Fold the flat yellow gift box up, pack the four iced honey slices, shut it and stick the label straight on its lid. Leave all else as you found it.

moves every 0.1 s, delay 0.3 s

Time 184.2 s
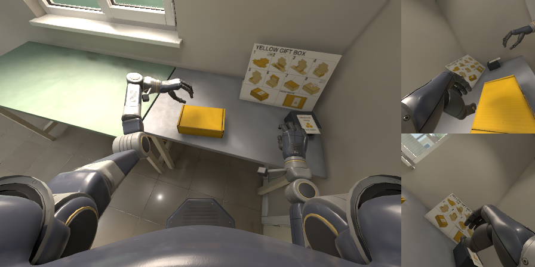C558 R585619324523562575504422563025t515527624i521566626m504567625r488567622l472569610e555612194 L485625379560580497421558478030t515476624i521430625m504431625r487430622l473428609e445605304 E500558

R551498495503501498500 L498499499503502502500
R550501497504501497500
R543509504509502498500
R533517510514502499500
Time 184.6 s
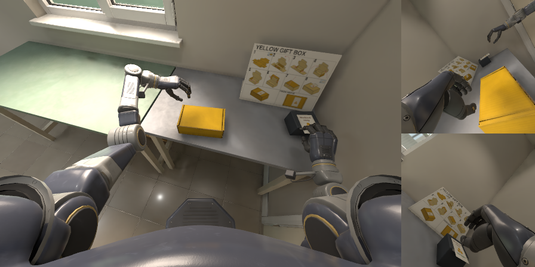C558 R608618321526558577503420559025t515527624i521566626m504567625r488567622l472569610e554619202 L482624380551586502414551495030t515476624i521430625m504431625r487430622l473428609e442600307 E500558

R520517511513501499500
R509513508509500499500
R503507503505500500500
L499499498
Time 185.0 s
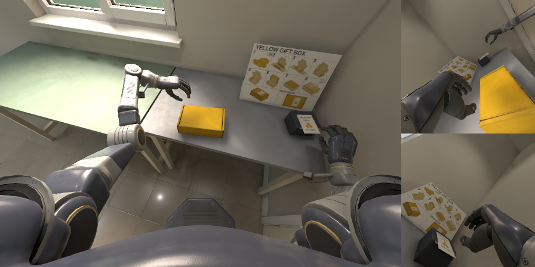C558 R626621323528547584501412548025t515527624i521566626m504567625r488567622l472569610e554628222 L482624380550586502414550496030t515476624i521430625m504431625r487430622l473428609e442600307 E500558

hold
R500499499
hold
hold
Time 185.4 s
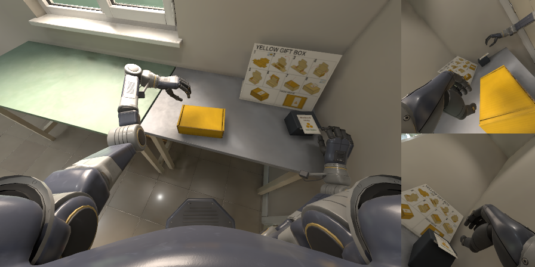C558 R629625326528539588501408540025t515527624i521566626m504567625r488567622l472569610e552631231 L482624380550586502414551496030t515476624i521430625m504431625r487430622l473428609e442600307 E500558

R502513501500501500500
R505525502500502499500e492503526
R505527504e483503554
R504523506e486500558
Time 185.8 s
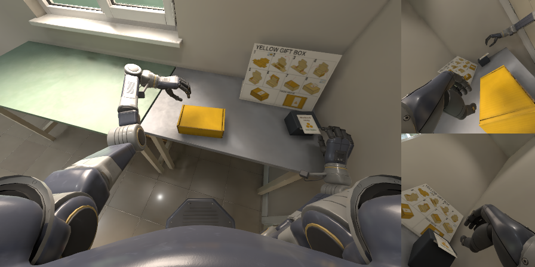C558 R629625326528539588501409540025t515527624i521566626m504567625r488567622l472569610e552631232 L482624380551586502414551496030t515476624i521430625m504431625r487430622l473428609e442600307 E500558

R504520508499501500500e496497542
R504518508
R504513513
R505506520
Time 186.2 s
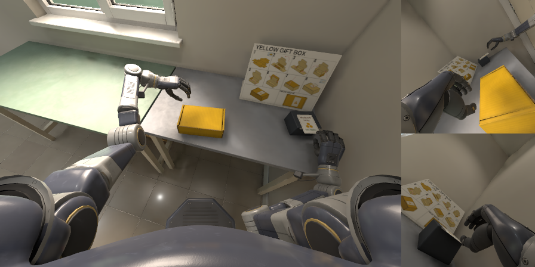C558 R632636328530538587501408540025t515527624i521566626m504567625r488567622l472569610e547632250 L482624380550586502414551496030t515476624i521430625m504431625r487430622l473428609e442600307 E500558

R503501519
R501500512
hold
R500498500
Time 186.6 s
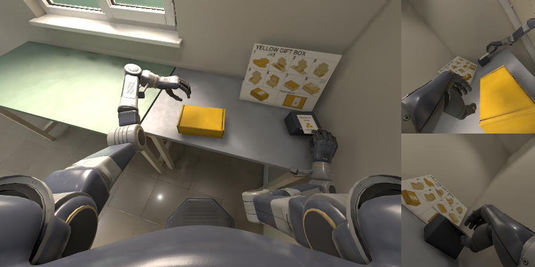C558 R634642334531539587501409541025t515527624i521566626m504567625r488567622l472569610e549630262 L482624380550586502414551496030t515476624i521430625m504431625r487430622l473428609e442600307 E500558

hold
hold
Rt500504500i500495500m500495500r500496500l500495500
Rt500505500i500494500r500495500l500494500
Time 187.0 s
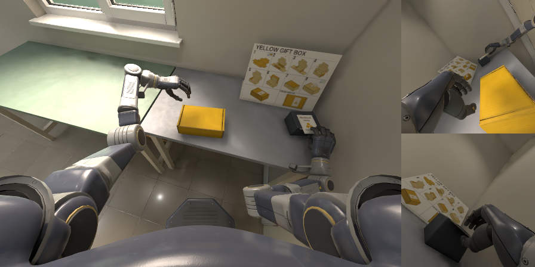C558 R634642338531539587501409541025t515527624i521566626m504567625r488567622l472569610e550629264 L482624380551586502414551496030t515476624i521430625m504431625r487430622l473428609e442600307 E500558

Ri500494500m500494500r500495500l501494500
Rt500504500i500494500m500494500r500495500l501494500
Rt500504500i500494500m500494500r500495500l500494500
Rt500504500i500493499m500494499r500495500l500494500
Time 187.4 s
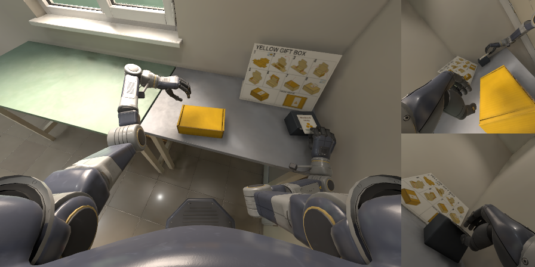C558 R634642338531539587501409541016t515531624i521562626m504562626r488563622l472564610e550629264 L482624380551586502414551496030t515476624i521430625m504431625r487430622l473428609e442600307 E500558

Rt500504500i500493499m501494499r500495500l500494500
Rt500504500m501495500r500495500
Rt500504500i500499500r500495500
Rt500502499i500498499m500501500r500493500l500496500
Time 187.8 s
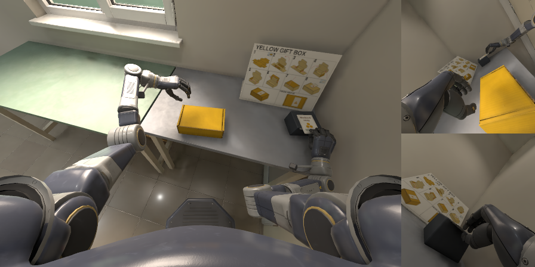C558 R634642338531539587501409541004t515535624i521554625m504555625r488557622l472557610e550629264 L482624380551586502414551496030t515476624i521430625m504431625r487430622l473428609e442600307 E500558

Rt500506498i500496498m500500499
R499500500t501510496i500493497
Rm500498499
Rt501510497i499492498r500498499l500499499
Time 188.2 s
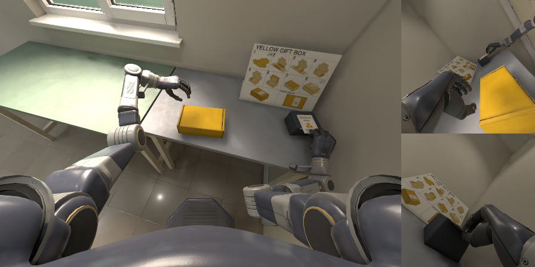C558 R634642338531539587501409541000t515537624i521553625m504552625r488549622l472552610e550629264 L482624380551586502414551496030t515476624i521430625m504431625r487430622l473428609e442600307 E500558

hold
Ri499492497
hold
hold
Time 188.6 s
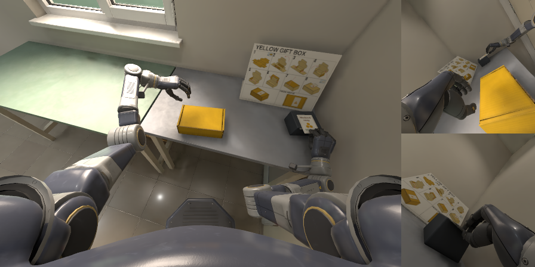C558 R634642338531539587501409541000t515538624i521552626m504551625r487547622l473549609e550629264 L482624380551586502414551496030t515476624i521430625m504431625r487430622l473428609e442600307 E500558

R499498498
R499496495
R499492492
R499487488
R499479485t501509497i499492497m500497499e496502490
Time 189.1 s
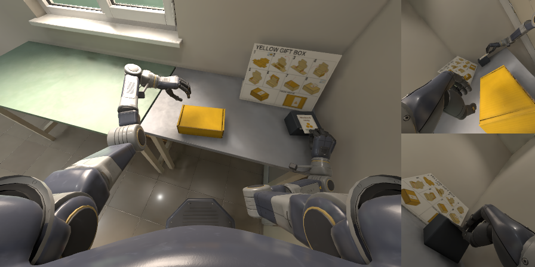C558 R634641337531539587501409541000t515539624i521552625m504551624r487547622l472549609e550629264 L482624380550586502414551496030t515476624i521430625m504431625r487430622l473428609e442600307 E500558

R499472488e496502491
R499465491e497502491
R500461493
R500467494
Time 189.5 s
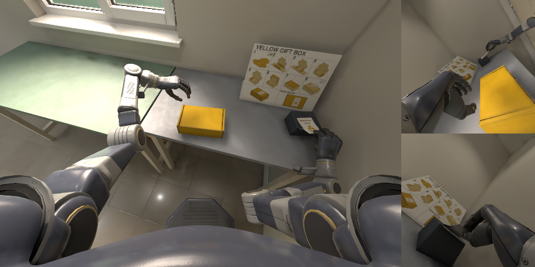C558 R634635333531539587501409541000t515540624i521551625m504552625r488546621l472549609e548630260 L482624380551586502414551496030t515476624i521430625m504431625r487430622l473428609e442600307 E500558

R500477495
R499487497
hold
hold
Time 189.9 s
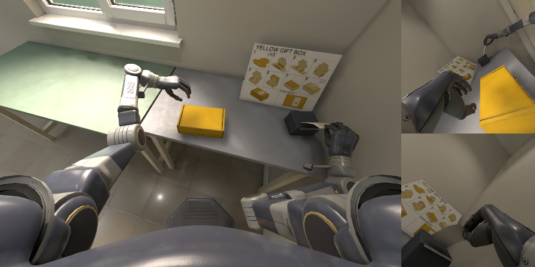C558 R634620330531540586501409541000t515540624i521551625m504551625r488546621l472549609e548631257 L482624380551586502414551496030t515476624i521430625m504431625r487430622l473428609e442600307 E500558

hold
R500499499 B500503498
B498511492
B496522483
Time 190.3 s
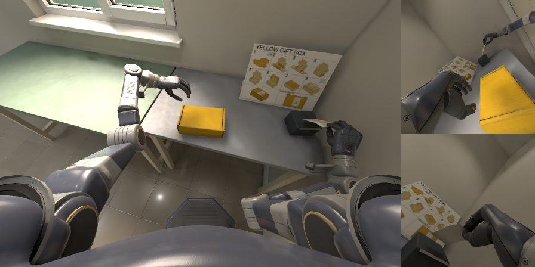C558 R634618330531539587501409541000t515540624i521551625m504551625r488546621l472549609e548631256 L482624380551586502414551496030t515476624i521430625m504431625r487430622l473428609e442600307 E500558

B494533475
B492543468
B491551462
B491557456
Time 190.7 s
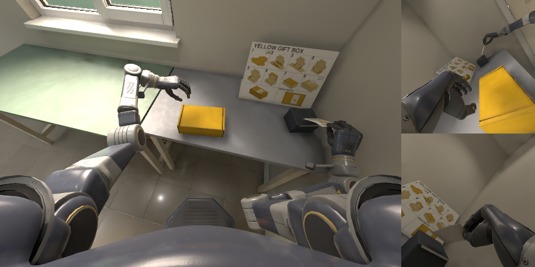C558 R633619330531539587502409541000t515540624i521551625m504551625r488546621l472549609e548631257 L481624380550586502414550496030t515476624i521430625m504431625r487430622l473428609e442600306 E500558

B491561453
B490563452
B490563452
B491561454
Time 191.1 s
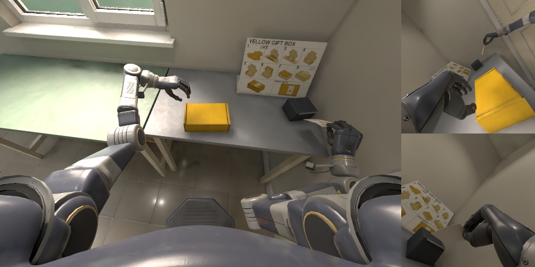C558 R634618330531539587501409541000t515540624i521551625m504551625r488546621l472549609e550631258 L481624380551586502414551496030t515476624i521430625m504431625r487430622l473428609e444600307 E500558

B491556457
B492549462
B493541468
B494531476
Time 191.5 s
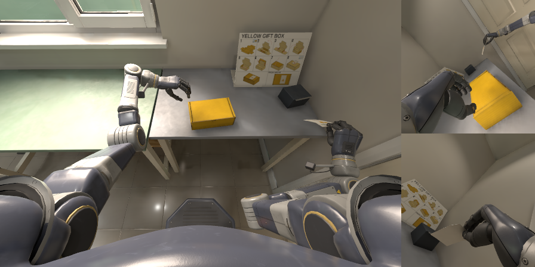C558 R634618331531539587501409541000t515540624i521551625m504551625r488546621l472549609e551631259 L482624380551586502414551496030t515476624i521430625m504431625r487430622l473428609e445600307 E500558

B496520484
B498509493
hold
hold
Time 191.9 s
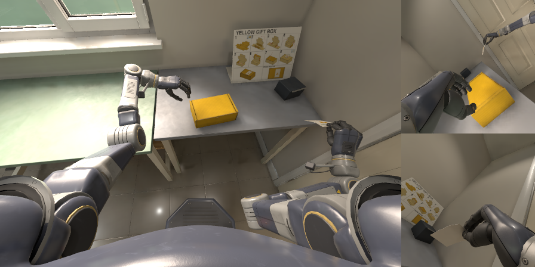C558 R634618330531539587501409541000t515540624i521551625m504551625r488546621l472549609e550631257 L482624380551586502414551496030t515476624i521430625m504431625r487430622l473428609e444600307 E500558

hold
hold
Rt502508497m500496498
hold
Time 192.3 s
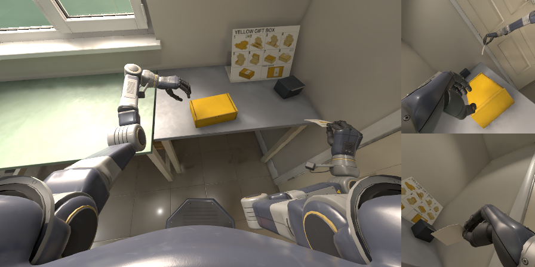C558 R634618330531539587501409541000t515540624i521551625m504551625r488546621l472549609e547631257 L482624380550586502414550496030t515476624i521430625m504431625r487430622l473428609e442600307 E500558

hold
hold
R487500504500499500500 L504500501500495500500t500495500i500505500m500505500r500506500l500505500
R473498509500498500500 L507501503500490500500
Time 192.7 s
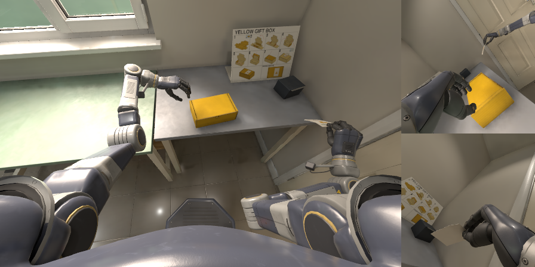C558 R634618330531539587501409541000t515539624i521550625m504551625r488546621l472549609e548631257 L482624380551586502414551496030t515476624i521430625m504431625r487430622l473428609e442600307 E500558

R465497512501497499500e518499421 L510503504500487500500t500495500i500505500m500505500r500506500l500505500
R460498513501497500500e517493441 L513503505501485500500t500496500i500505500m500505500r500506500l500505500
R456502515500497501500 L518505511500483500500t500496500i500505500m500505500r500506500l500505500
R452501518500496500500 L523506517500482500500t500496500i500505500m500505500r500506499l500505500
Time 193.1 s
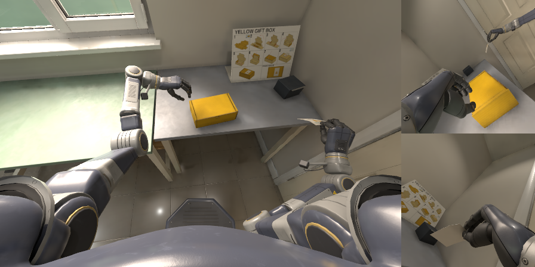C558 R626617333529539587500409541000t515539624i521550625m504551625r488546621l472549609e549632242 L484625381550586507415550487021t515471624i521435625m504436625r487435622l473432609e444603304 E500558

R451500518500496500500 L529508525500486501500t500496500i500505500m500505500r500506499l500505500
R451499518500496500500 L534509531501492501500t500496500i500505500m500505500r500506500l500505500
R451499518501495500500 L530507529501497500500t500496500i500505500m500505500l500505500
R451499518501495500500 L522505521t500495500i500506500m500505500r500504500l500505500
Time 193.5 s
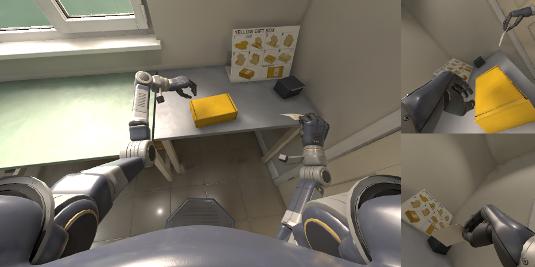C558 R606618341524539589498409541000t515539624i521550625m504551625r488546621l472549609e553629223 L493627389546587519420550466010t515467624i521441625m504442625r487443622l473438609e449610299 E500558

R450498517500496500500 L512502512t500495500i500505500m500504500l500505500
R450498517500496500500 Lt500495500
R450499517500495500500 Lt500498499i500503499
R450500517500495500500 Lt500493498i500505498m500502499
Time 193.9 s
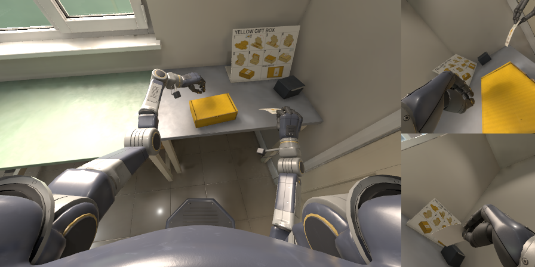C558 R585618350519539590496409540000t515539624i521550625m504551625r488546621l472549609e552628221 L505630400545587521422550463000t515461624i521447626m504448625r487448622l473445609e454602305 E500558

R450500518500496500500 Lt501491497i499506498m500502499
R451499518500496499500 Lt500495499i499503499
R453499516500496499500 Lm500501500
R456498514501496500500e502504517 Lt501497499
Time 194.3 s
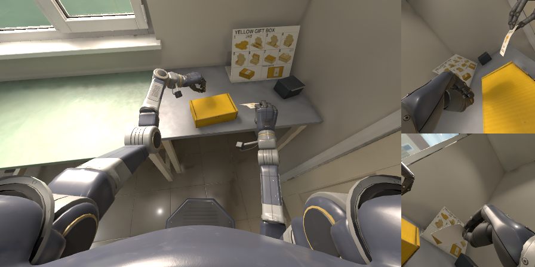C558 R563618359513539591494409540000t515539624i521550625m504551625r488546621l472549609e551629224 L505630400545587521422550463000t515459624i521449626m504450625r487449621l473447609e455601306 E500558

R459499514501496500500e508504520 Lt501497499i500503499
R459500515500496500500
R462501515500497500500
R467509514499497499500
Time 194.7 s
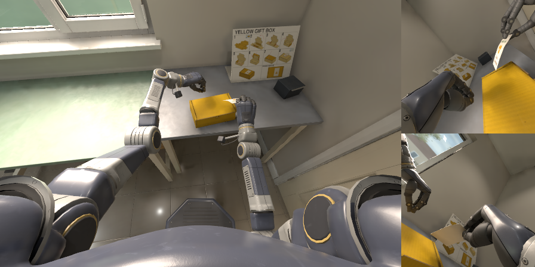C558 R543617366508539592491408539000t515539624i521550625m504551625r488546621l472549609e549631231 L505630400545587521422550463000t515459624i521449626m504450625r487449621l473447609e455601306 E500558

R474518514498498499500
R484523511497499500500
R493525507497499500500
R498522502498499499500
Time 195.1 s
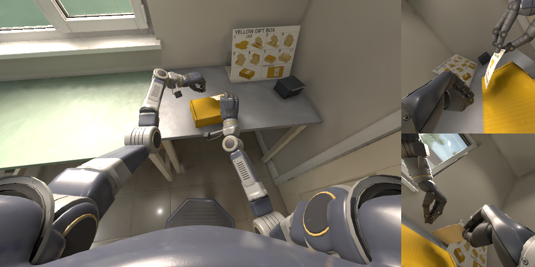C558 R528621374504540592489409540000t515539624i521550625m504551624r488546621l472549609e556632242 L505630400545587521422550463000t515459624i521449626m504451625r487449621l473447609e455601306 E500558

R501517497498500499500
R501512495
R501508496498500500500
R501504498
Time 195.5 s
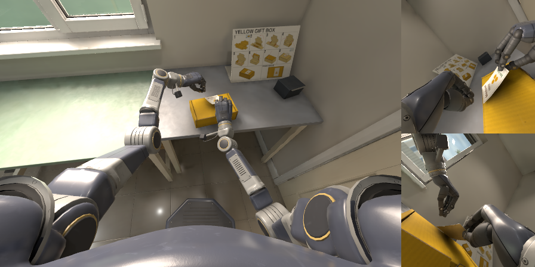C558 R525631376504543590488411543000t515539624i521550625m504551624r488546621l472549609e560632248 L505630400545587521422550463000t515459624i521449626m504451625r487449621l473447609e455601306 E500558

hold
hold
hold
hold
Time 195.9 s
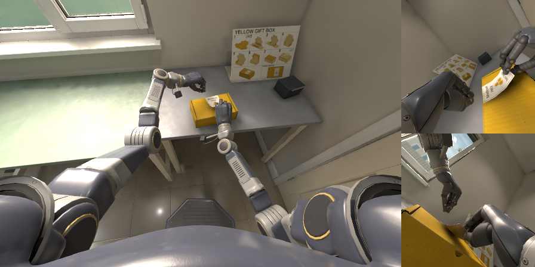C558 R525634375504545589488412545000t515539624i521550625m504551624r488546621l472549609e559632247 L505630400545587521422550463000t515459624i521449626m504451625r487449621l473447609e455601306 E500558

hold
hold
L500498498
R501499498
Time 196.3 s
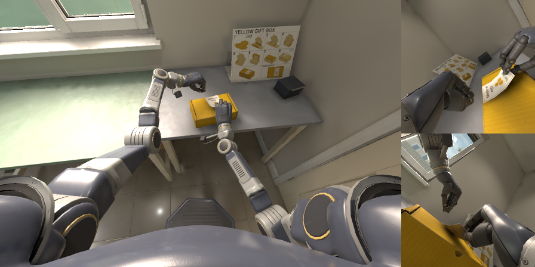C558 R525634375504545589488412545000t515539624i521550625m504551624r488546621l472549609e559632247 L505630400545587521422550463000t515459624i521449626m504451625r487449621l473447609e455601306 E500558

hold
R500499499
hold
Ri500494498m501496498
hold
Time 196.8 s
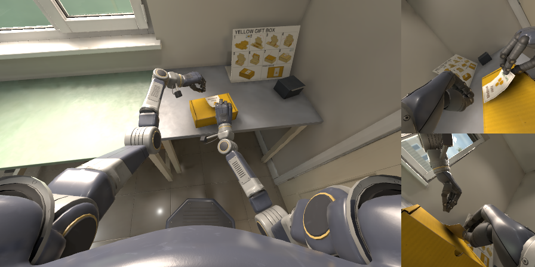C558 R525634375504545589488412545000t515539624i521550625m504551624r488546621l472549609e559632246 L505630400545587521422550463000t515459624i521449626m504451625r487449621l473447609e455601306 E500558

hold
hold
hold
hold
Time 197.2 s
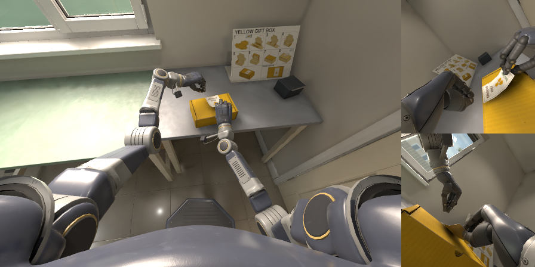C558 R525634375504545589488412545000t515539624i521550625m505550624r488546621l472549609e559632246 L505630400545587521422550463000t515459624i521449626m504451625r487449621l473447609e455601306 E500558

hold
hold
hold
hold
hold
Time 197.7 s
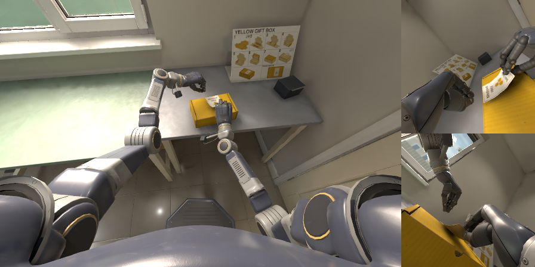C558 R525634375504545589488412545000t515539624i521550625m505550624r488546621l472549609e559632246 L505630400545587521422550463000t515459624i521449626m504451625r487449621l473447609e455601306 E500558

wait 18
Rt503508498
hold
hold
hold
hold
hold
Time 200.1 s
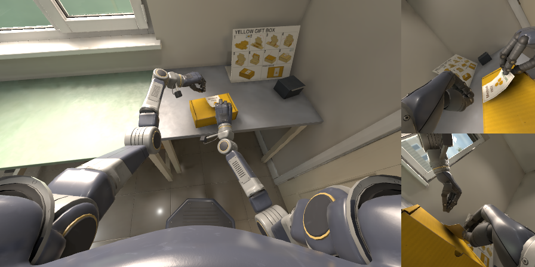C558 R525634375504545589488412545000t516539624i521550625m505550624r488546621l472549609e559632246 L505630400545587521422550463000t515459624i521449626m504451625r487449621l473447609e455601306 E500558

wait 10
R501500498
R502500495500502500500
R504499492500504500500
hold
hold
hold
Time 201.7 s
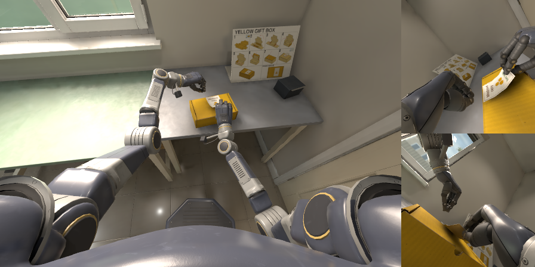C558 R526634375505545589488412545000t516539624i521550625m505550624r488546621l472549609e558632245 L505630400545587521422550463000t515459624i521449626m504451625r487449621l473447609e455601306 E500558

hold
hold
hold
hold
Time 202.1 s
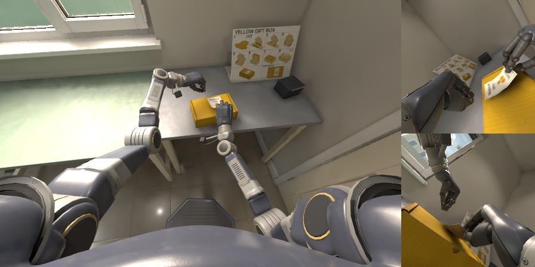C558 R527634374507545589489412546000t516539624i521550625m505550624r488546621l472549609e557632244 L505630400545587521422550463000t515459624i521449626m504451625r487449621l473447609e455601306 E500558

hold
hold
hold
hold
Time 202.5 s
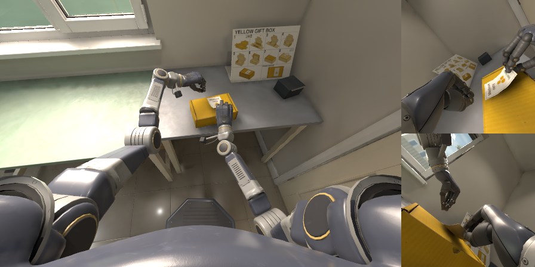C558 R527634374507545589489412546000t516539624i521550625m505550624r488546621l472549609e557632244 L505630400545587521422550463000t515459624i521449626m504451625r487449621l473447609e455601306 E500558

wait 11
Rt501509497i499493497
hold
hold
hold
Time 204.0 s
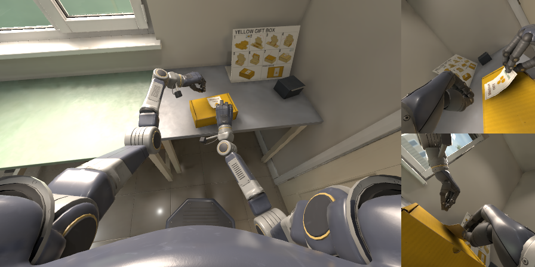C558 R526634374507545589489412546000t516539624i521550625m505550624r488546621l472549609e557632244 L505630400545587521422550463000t515459624i521449626m504451625r487449621l473447609e455601306 E500558

hold
L512503493
L525507488
L534512484
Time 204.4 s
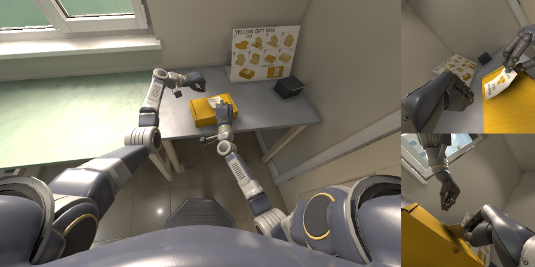C558 R527634374507545589489412546000t516539624i521550625m505550624r488546621l472549609e557632244 L505630400545587521422550463000t515459624i521449626m504451625r487449621l473447609e455601306 E500558

L536514482
L525516487
L510515494
L501512497
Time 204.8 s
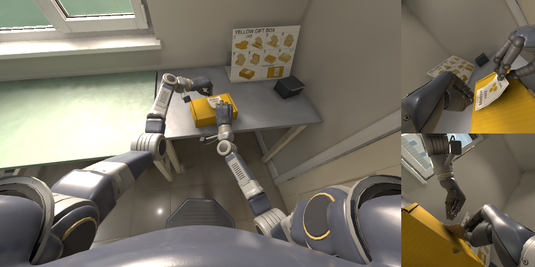C558 R526634374507545589489412546000t516539624i521550625m505550624r488546621l472549609e557632244 L516634395545587521422550463000t515459624i521449626m504451625r487449621l473447609e459605302 E500558

L499508498
R500500499 L500509499t501494498i499506498
L500511499t501492497i499508497m501502498
L500511499
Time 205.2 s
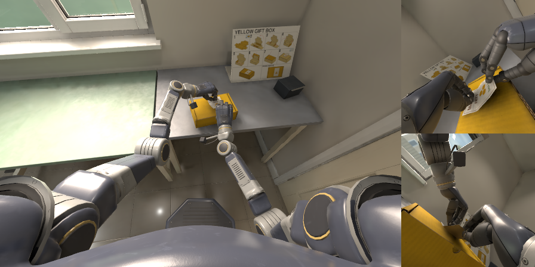C558 R527634374507545589489412546000t515539624i521550625m505550624r488546621l472549609e558632244 L521639393545586522422550463000t515457624i521448626m504450625r487449621l473447609e462607300 E500558

L501510499
Lt500496498i500509497m500503499
hold
Lt500499499r500504500l500504500
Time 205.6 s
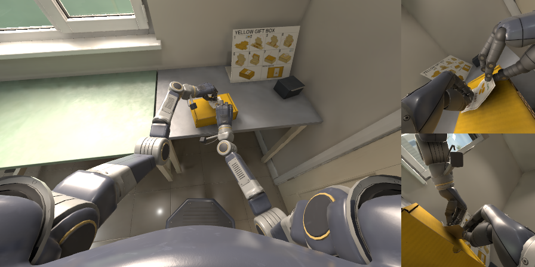C558 R527634374507545589489412546000t515539624i521550625m505550624r488546621l472549609e558632245 L521640393546586522422551463000t515453622i521446627m504449625r487449621l473447609e462607301 E500558

Lt500499500
Lt500499500
hold
Li498508497
